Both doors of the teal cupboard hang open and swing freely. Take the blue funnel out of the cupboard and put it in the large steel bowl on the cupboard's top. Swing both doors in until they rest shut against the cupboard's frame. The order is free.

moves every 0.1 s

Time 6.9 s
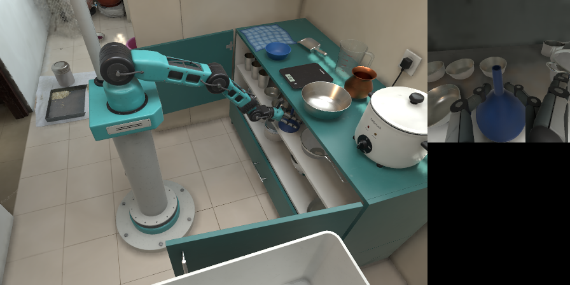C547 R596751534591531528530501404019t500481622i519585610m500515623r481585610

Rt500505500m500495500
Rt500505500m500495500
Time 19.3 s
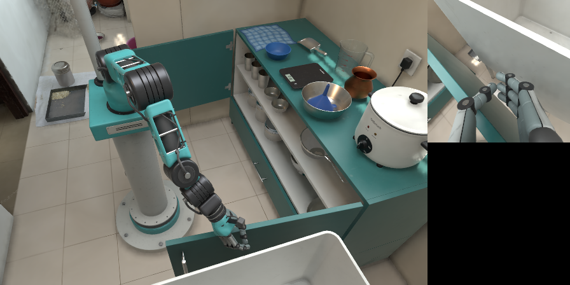C547 R517711342557574465448500415000t500490622i519503624m500503623r481503624

R494520517499501499500t500506500
R491509533t500502499i500499499m500498499r500499499
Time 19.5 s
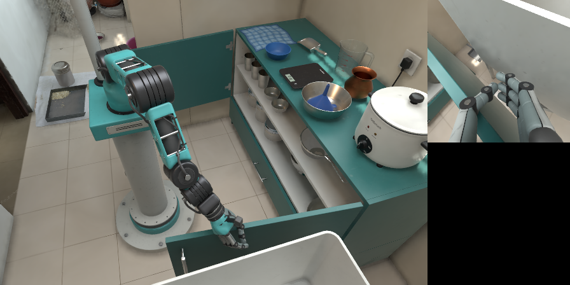C547 R516713347558573464447501415000t500492622i519503624m500504624r481503624

R489507546499499499500t500504498i500498499r500498499
R491504551498498498500
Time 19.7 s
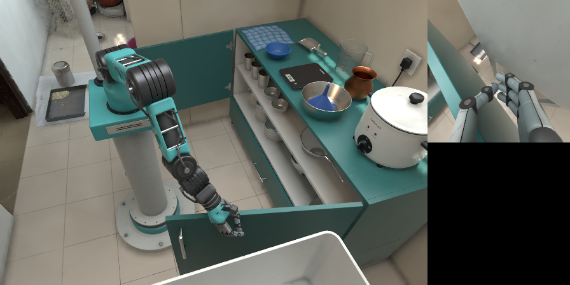C547 R514715357559572464448501415000t500492622i519502623m500504624r481502623

R494501553498498498500
R496499552498497498500
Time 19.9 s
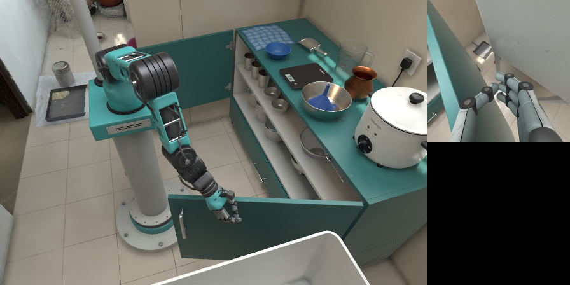C547 R513715369561571464449500414000t500493622i519502623m500505624r481502623

R498499552498496497500m500496499
R501500552499495497500
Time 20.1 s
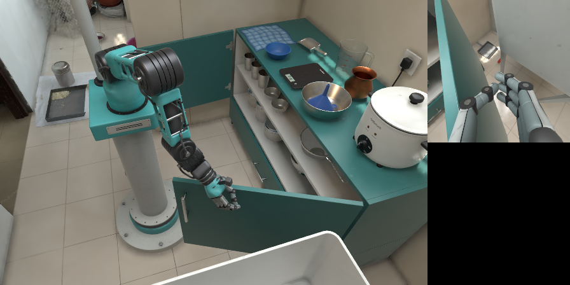C547 R513714380564569465452500412000t500493622i519502623m500505624r481502623

R505501551499494498500
R508502551499494498500
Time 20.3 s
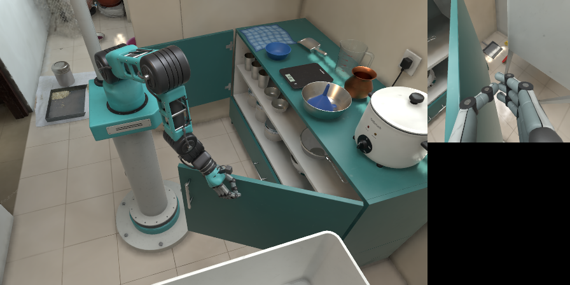C547 R514715392566568468456500410000t500493622i519502623m500504624r481502623

R510503551499493498500
R513504549499493498500
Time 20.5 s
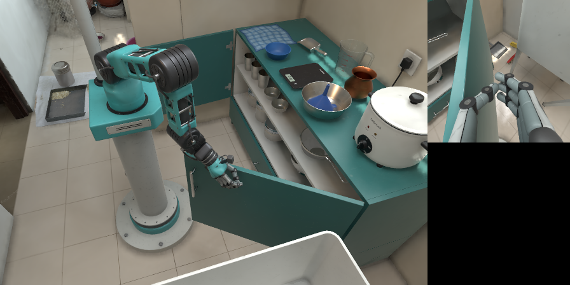C547 R517715403569566471461500408000t500493621i519502623m500504624r481502623

R516505547499493498500
R518505545499493497500
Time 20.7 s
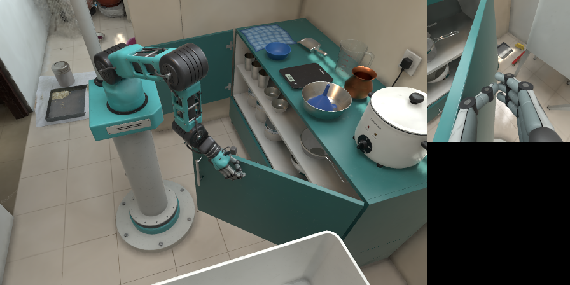C547 R521716413571565474466499406000t500493621i519502623m500504624r481502623

R520505543500493497500
R521506540500493498500
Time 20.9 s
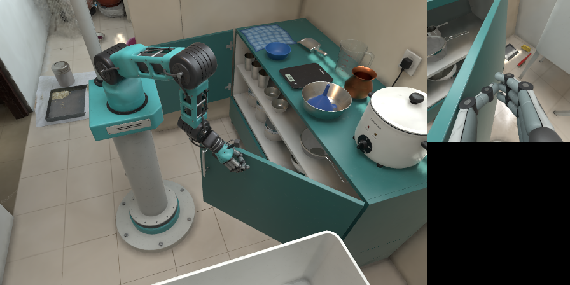C547 R525718423574563477471500404000t500493621i519501623m500504624r481501623

R523506538499493498500
R523506536499494498500
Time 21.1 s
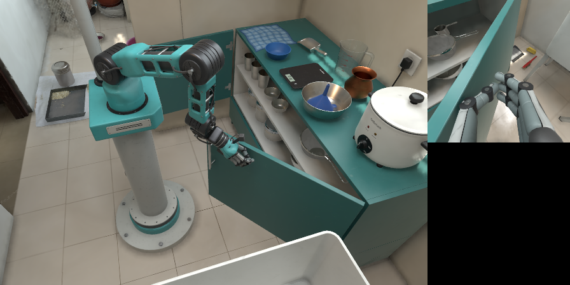C547 R530719431576562481476500403000t500493621i519501623m500504624r481501623

R524505534500495498500
R525505532500495498500
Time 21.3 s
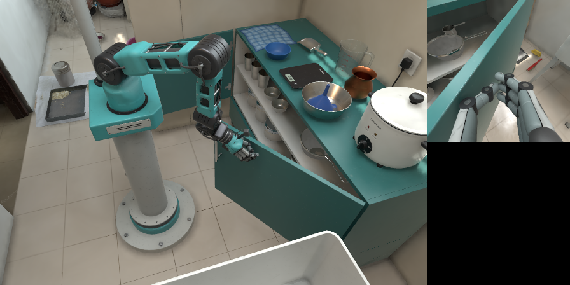C547 R536720438578561484479500402000t500493621i519501623m500504624r481501623

R525504530500495498500
R525504528500495498500
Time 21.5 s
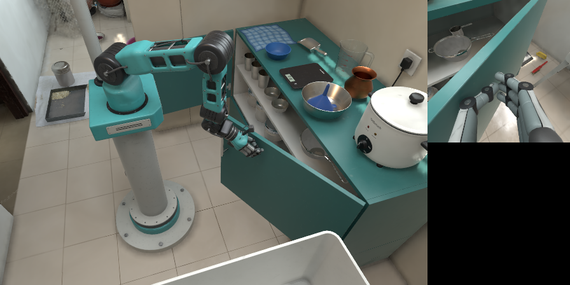C547 R542721445579560487483500401000t500493621i519501623m500504624r481501623

R525504526500496499500
R524503524500496499500
